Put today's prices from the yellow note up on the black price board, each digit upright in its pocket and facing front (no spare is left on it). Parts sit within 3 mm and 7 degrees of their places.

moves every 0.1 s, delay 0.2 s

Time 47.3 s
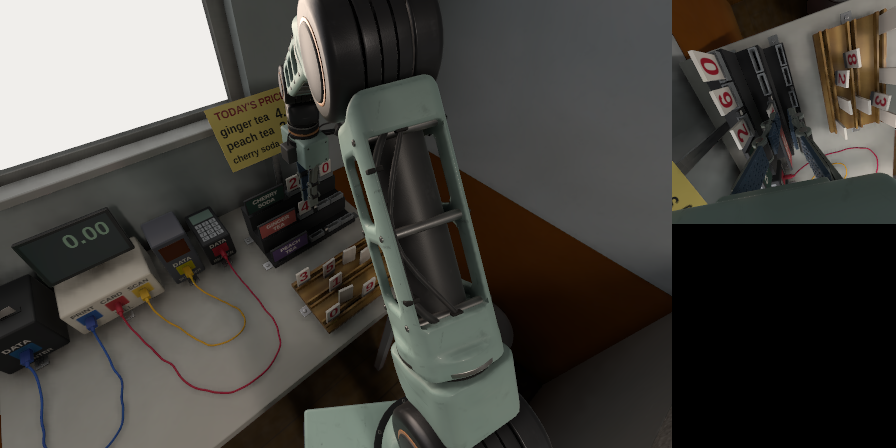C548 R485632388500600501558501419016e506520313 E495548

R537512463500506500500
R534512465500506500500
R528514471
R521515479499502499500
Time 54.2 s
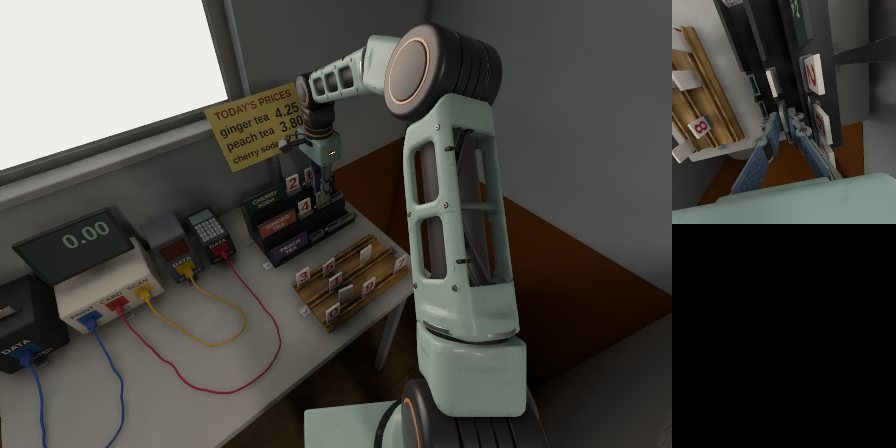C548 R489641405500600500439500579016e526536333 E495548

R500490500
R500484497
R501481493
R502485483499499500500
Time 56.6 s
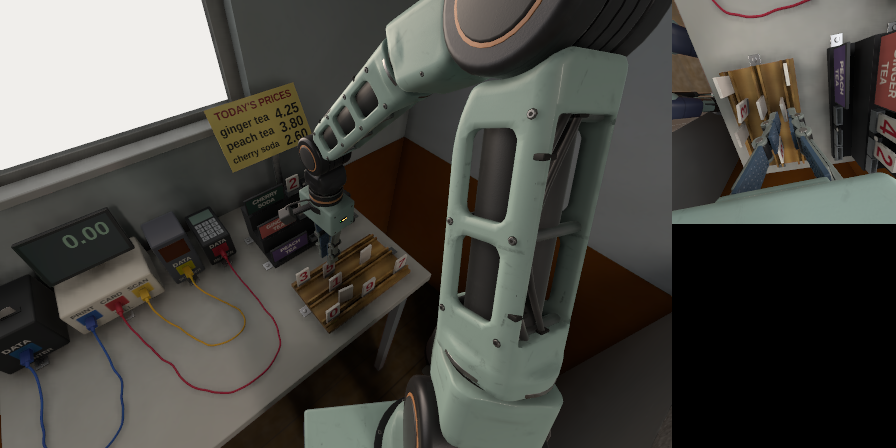C548 R494644357500600500432500573016e530511306 E495548

R500519500
R501516500
R500510499
R500504499
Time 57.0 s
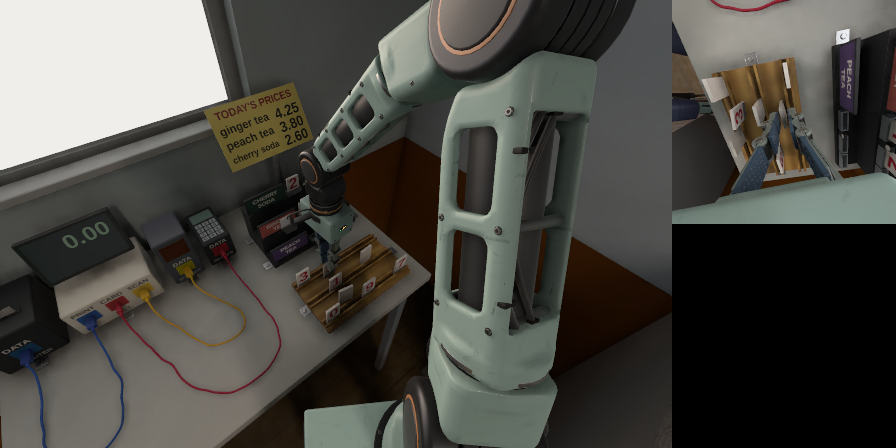C548 R493651357500600500432500573016e529514310 E495548

hold
hold
R500500500500500500484
hold
hold
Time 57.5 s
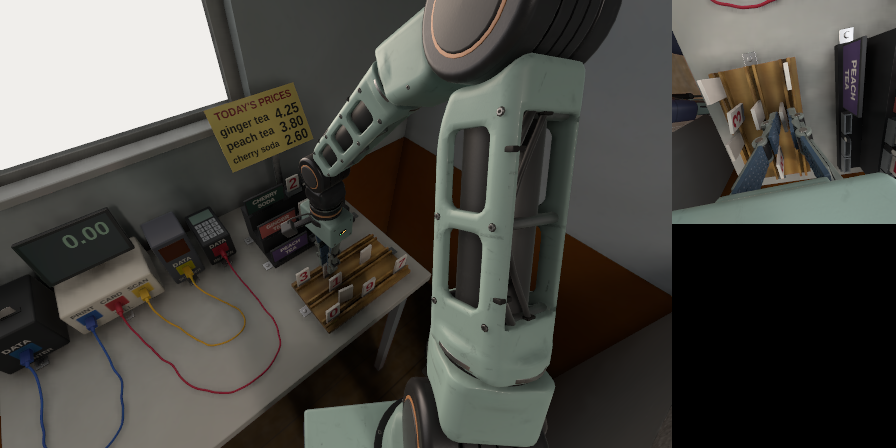C548 R493653357500600500432500573016e529515312 E495548

hold
hold
hold
R500499500
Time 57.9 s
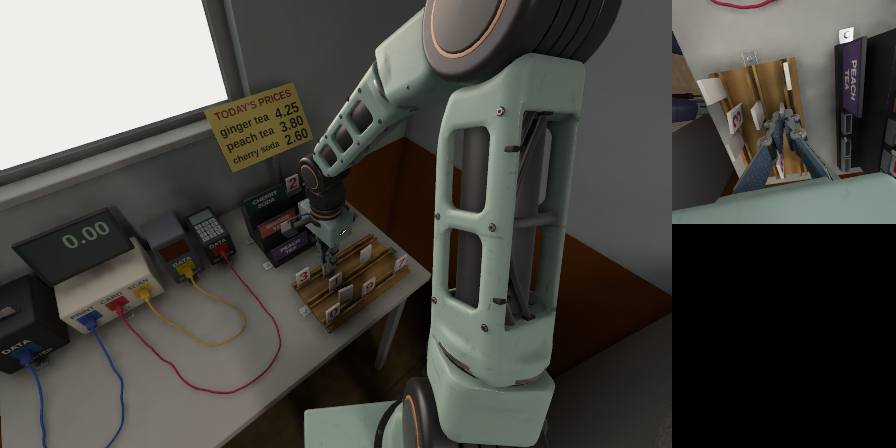C548 R493653357500600500432500573004e529515312 E495548

R500493500
R500485501
R500472501
R501463503
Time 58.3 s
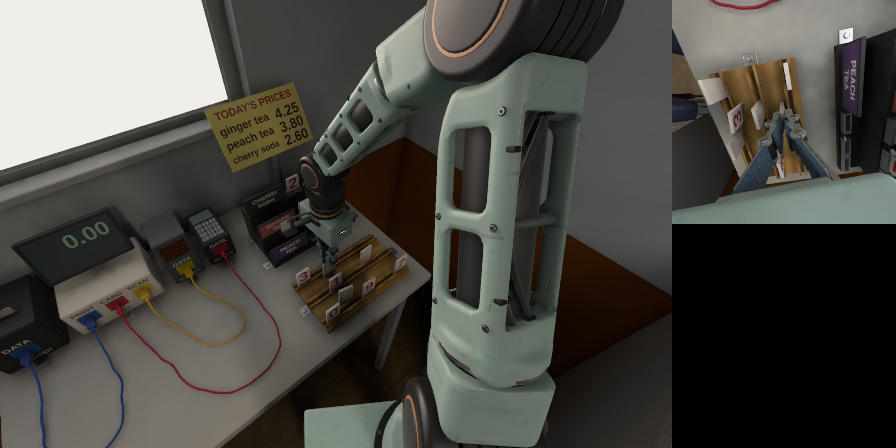C548 R493651357500600500432500573004e529514310 E495548

R504465513
R505473525499501500500
R508483538499502500500
R511490547500503500500
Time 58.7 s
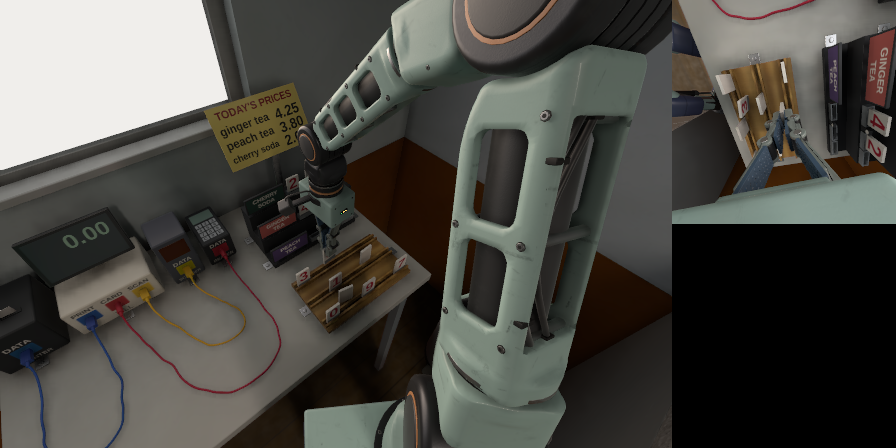C548 R494636361500600500432500573004e532510304 E495548

R513494550500503500500
R513493552501503500500
R512493551501503500500
R510493550
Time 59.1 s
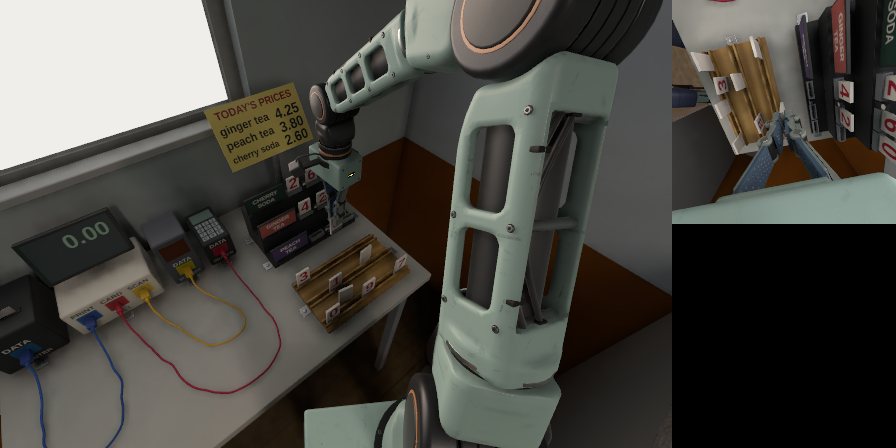C548 R499632381500600499435501576004e534518316 E495548

R504495550501502500500
R496498547
R489503537502501499500
R486509525
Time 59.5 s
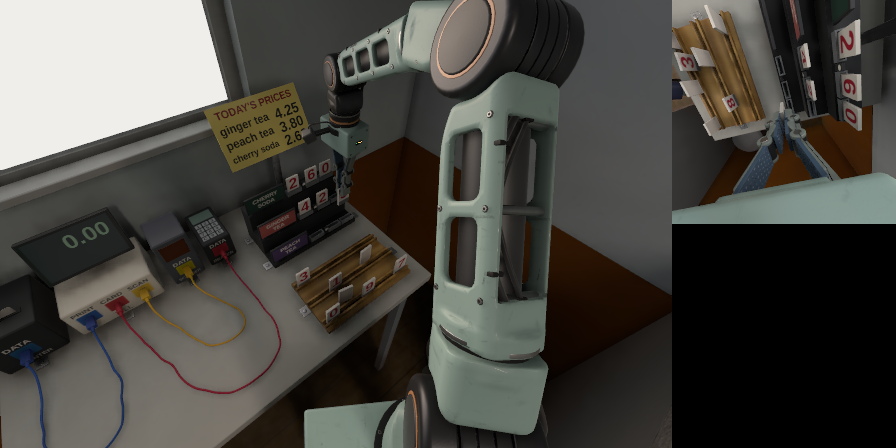C548 R502629403499600499438501579004e533530329 E495548

R489510513
R495510506
R499506502
hold
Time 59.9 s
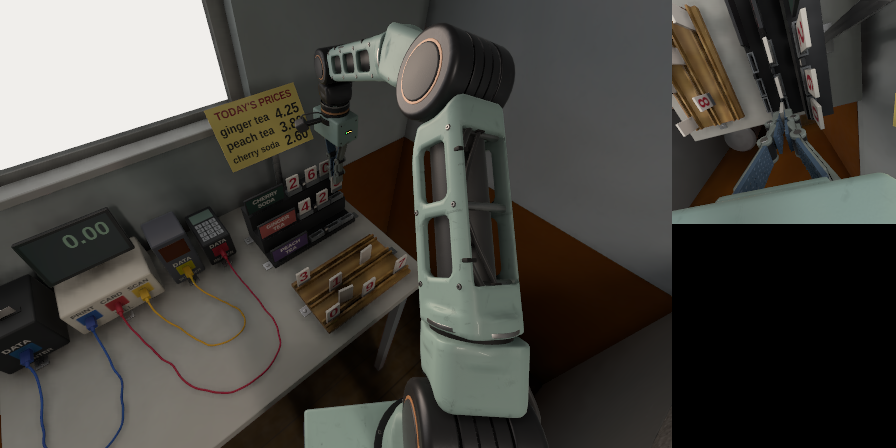C548 R498633412501600500439501579004e529537334 E495548

hold
hold
R500503499
R500506499
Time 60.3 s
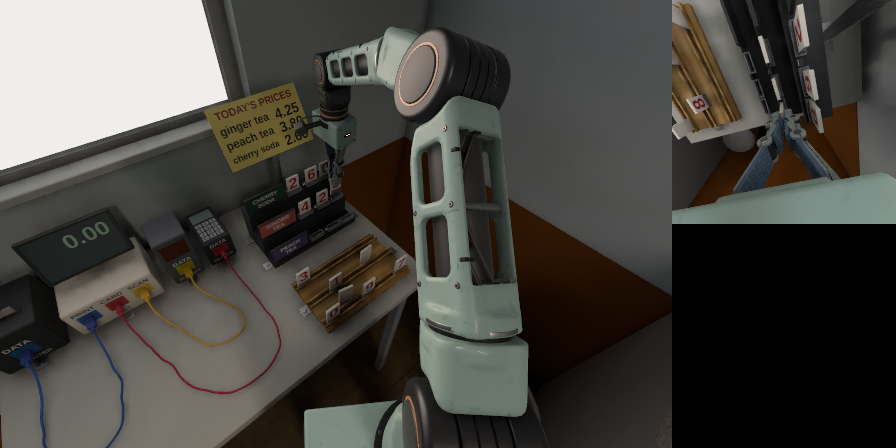C548 R498634413500600500439500579004e529537335 E495548

R501509500
R501510500
R500510500
R500509500
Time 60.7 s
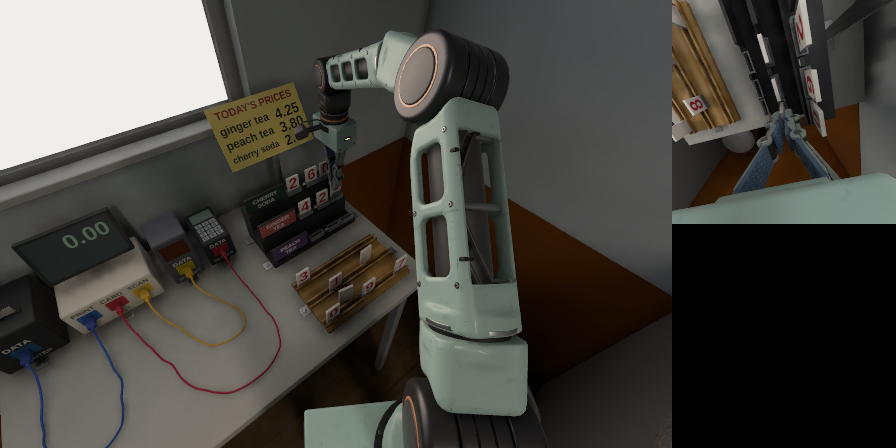C548 R498637412500600500439500579004e530538335 E495548

R500508500
R500505500
hold
hold
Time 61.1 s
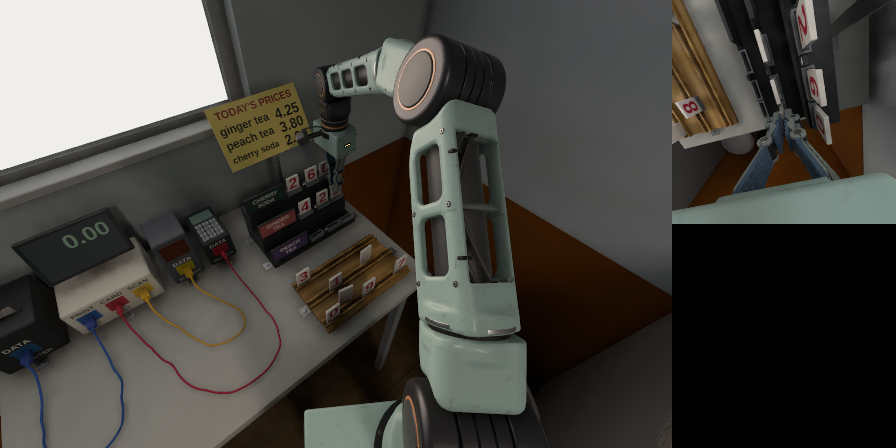C548 R498640412500600500439500579004e530539336 E495548

R500501500499501500510
hold
R500501500500500500500
hold
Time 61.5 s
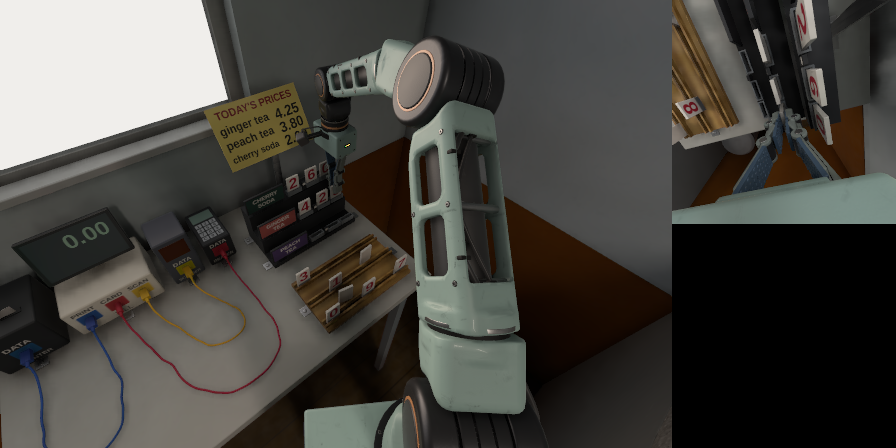C548 R498641412500600500439500579016e529540336 E495548

R500496500
R500489500
R498482496
R497480490
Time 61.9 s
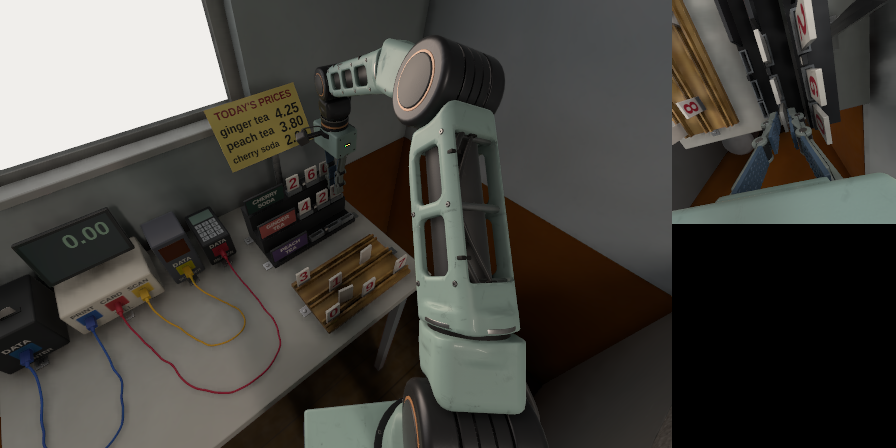C548 R498639412500600500439500579016e530539336 E495548

R494484480
R490494467
R486501456
R485504451
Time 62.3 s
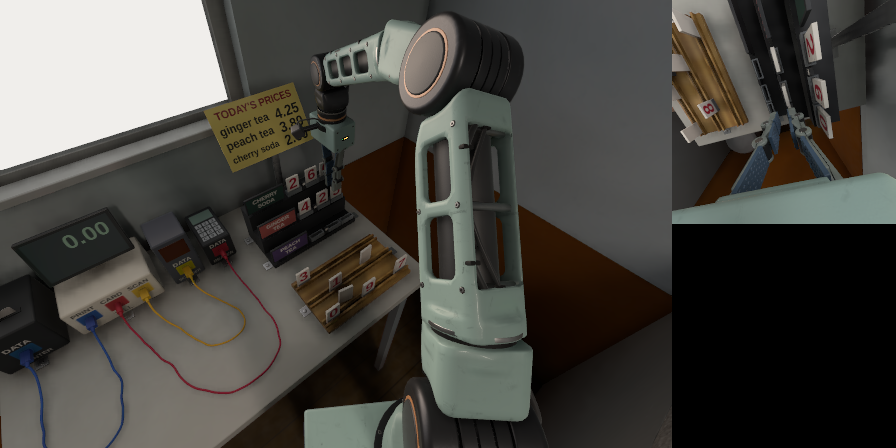C548 R495633403500600500439500579016e530530329 E495548

R485504450
R484504449
R484504450
R484504450
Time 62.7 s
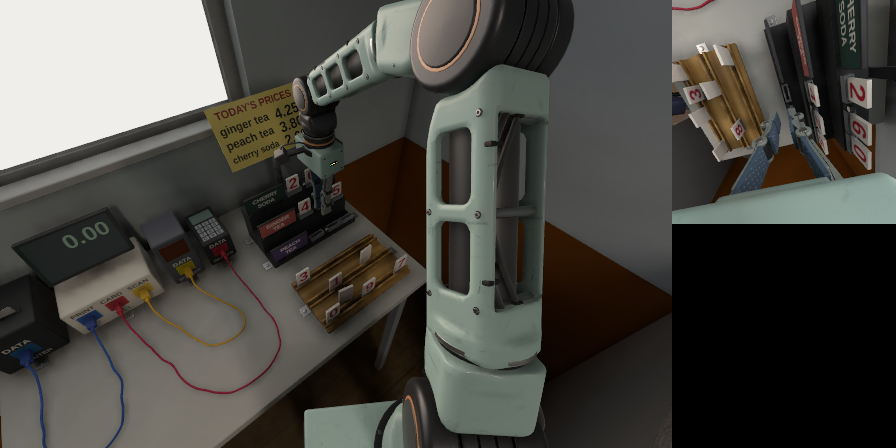C548 R488634381500600501439500579016e528519317 E495548

R484504450499501501500
R485504451
R487509457499500500500
R490516469
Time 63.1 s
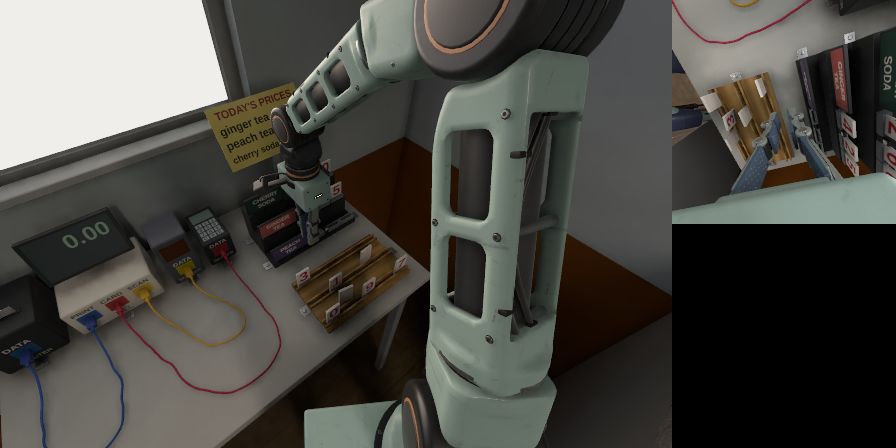C548 R481636359500600501440499580016e525511305 E495548

R494518483
R498515492
R499510497
hold
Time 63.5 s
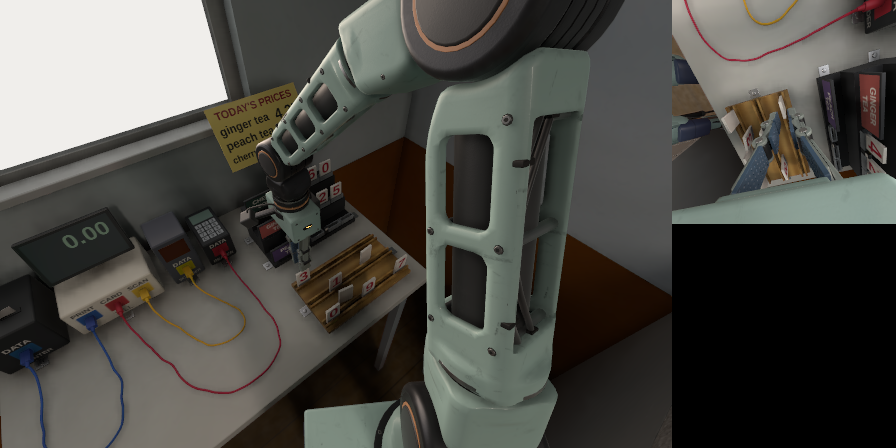C548 R478643350500600500439500580016e523511305 E495548

hold
hold
hold
R501505501500499500500
R501510501500497500500
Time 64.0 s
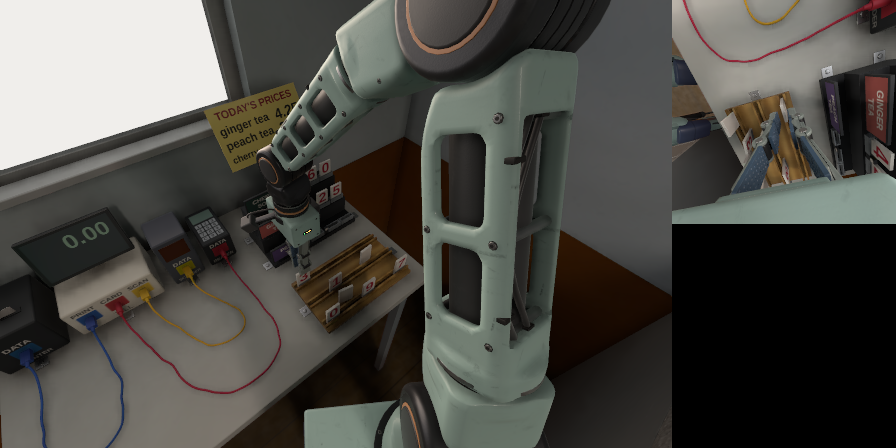C548 R478644350500600500439500580016e522512306 E495548

R501516501500497500500
R500519500
R500515500
R500510500
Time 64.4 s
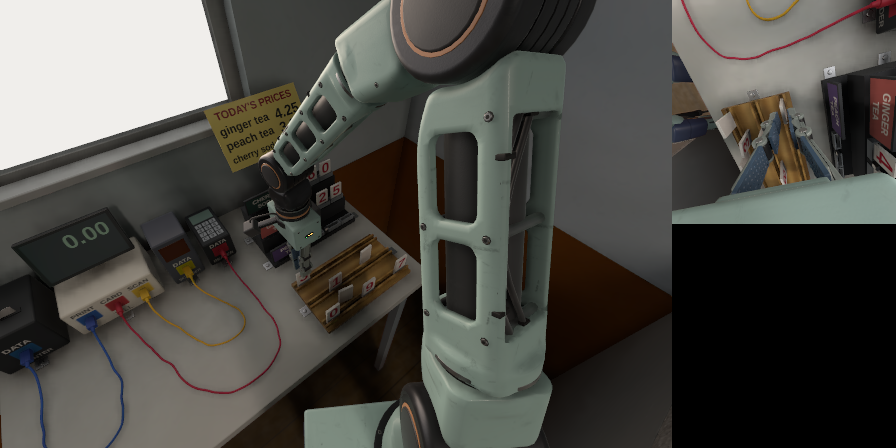C548 R479649350500600500437500578016e521514310 E495548

R500505500
hold
hold
R500499500500500500484
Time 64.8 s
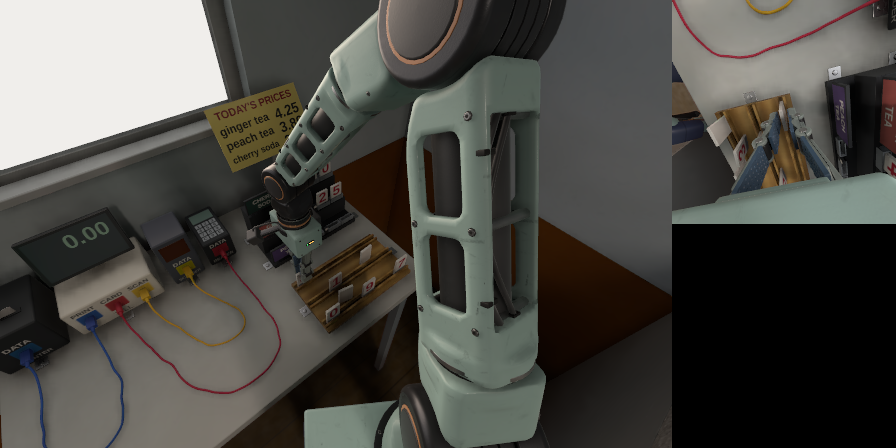C548 R478653350500600500437500578016e520516312 E495548

hold
R500500500
hold
hold
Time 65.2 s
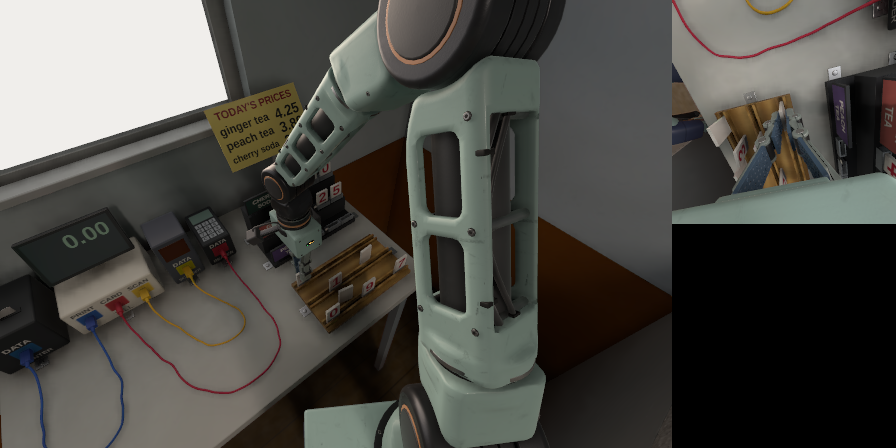C548 R478653350500600500437500578005e521516312 E495548

hold
R500499500
R500492500
R500483500
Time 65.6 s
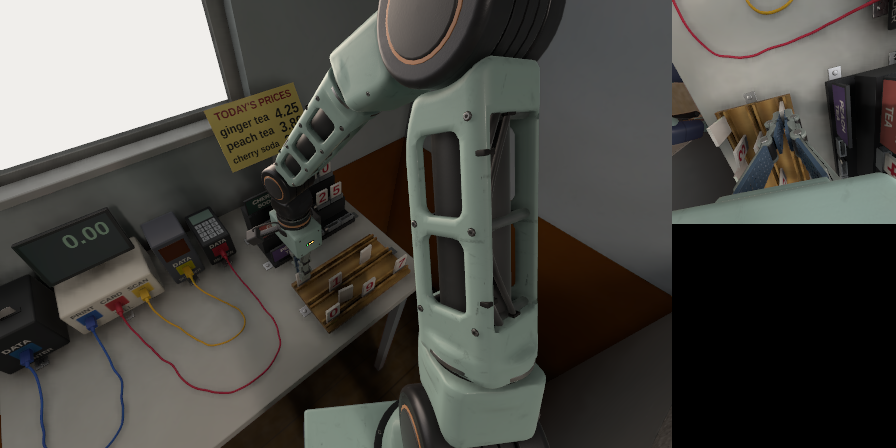C548 R478653350500600500437500578004e521515312 E495548

R500471502
R501462505
R503464517
R505474529
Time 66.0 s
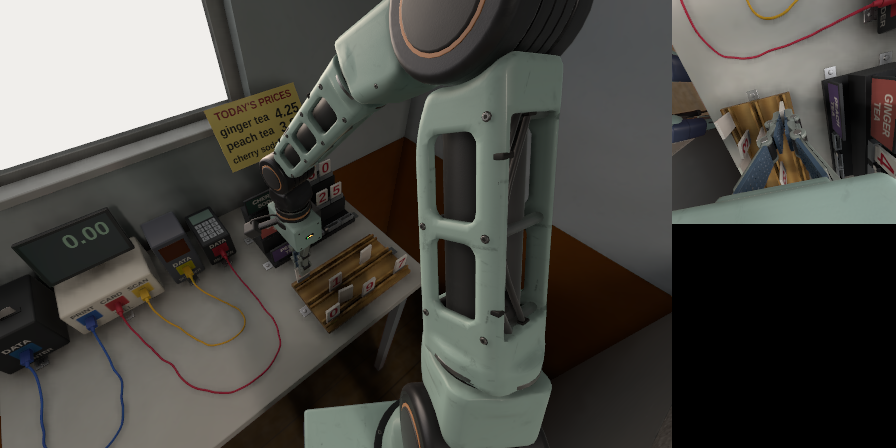C548 R479643351500600500437500578004e524511304 E495548

R506483542499501500500
R508489550
R508492552501501500500
R508497547501502500500
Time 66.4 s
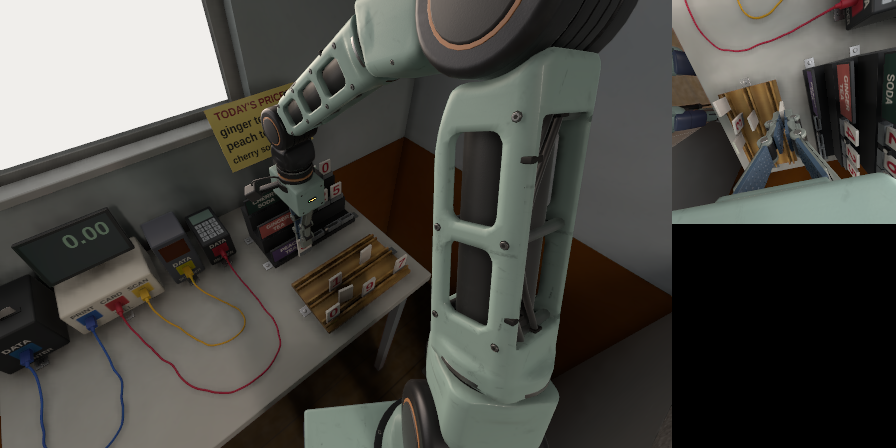C548 R481632366500600499438500578004e526514310 E495548

R506506537
R505518528
R502528515
R500533506
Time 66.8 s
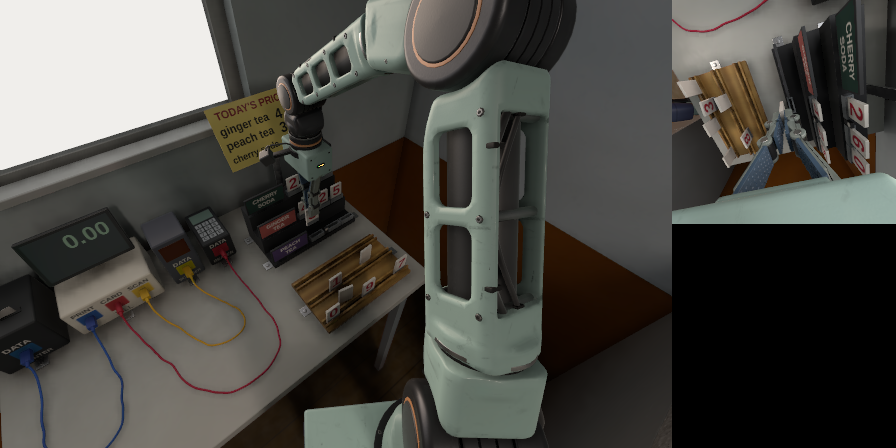C548 R484633384500600499439501579004e527522321 E495548

R500526501
R500516500
R500506500
hold
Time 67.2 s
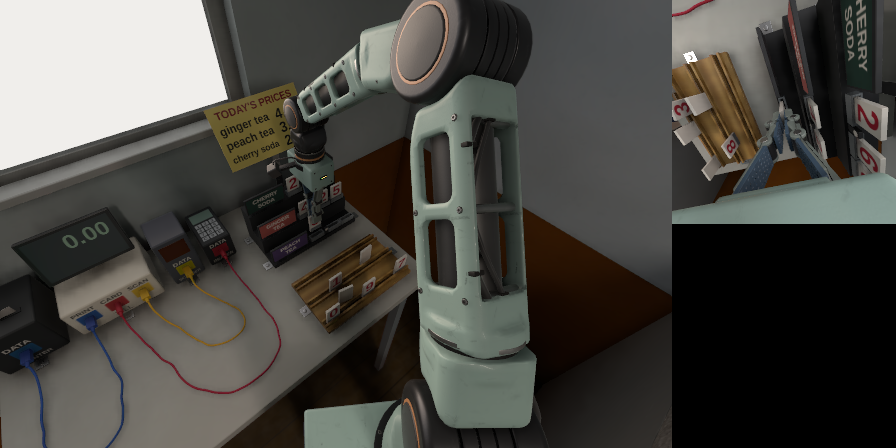C548 R484645387500600500439500579004e526527326 E495548

R500500500
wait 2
R501503500
R501506500500499500500
R501509500
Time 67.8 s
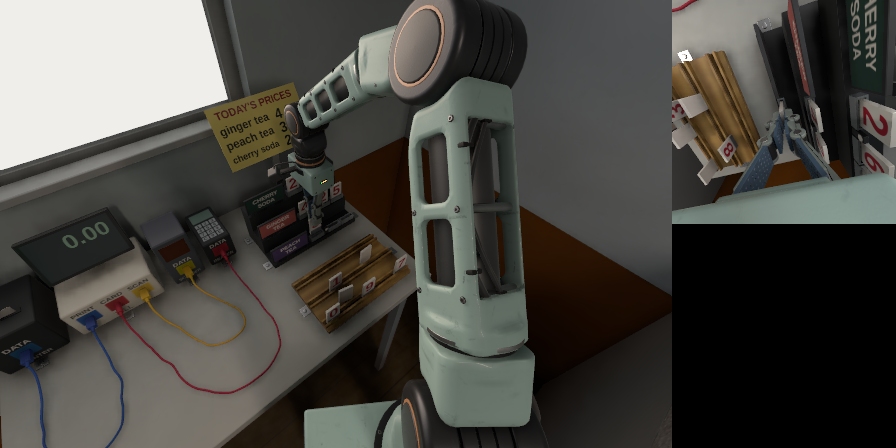C548 R484646387500600500439500579004e526527326 E495548

R500510500
R500510500
R500509500
R500507500
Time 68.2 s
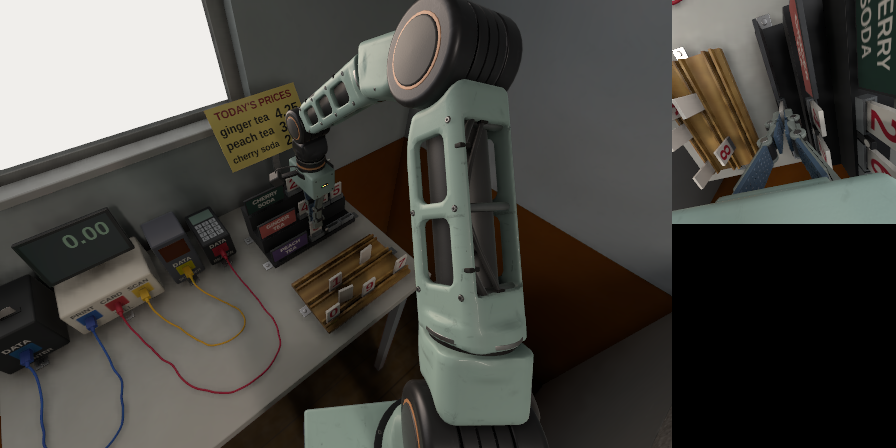C548 R485650387500600500438500579004e525529328 E495548

R500505500
hold
hold
R500502500500500500510
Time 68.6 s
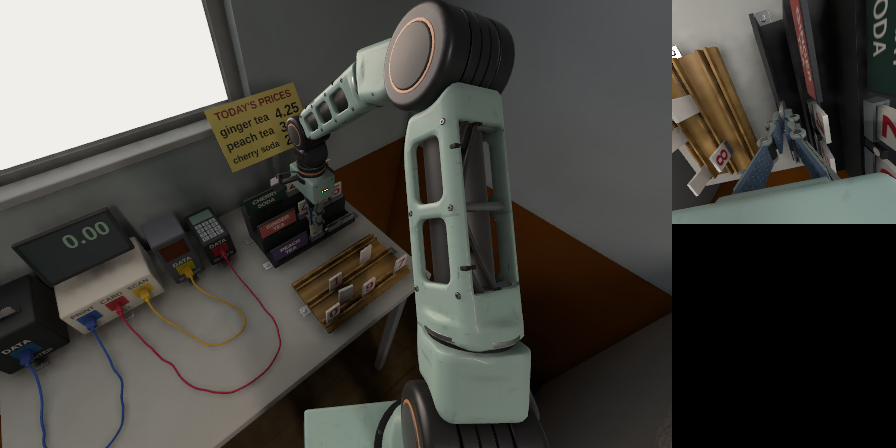C548 R485653387500600500438500579004e525530329 E495548

hold
hold
hold
R500496500
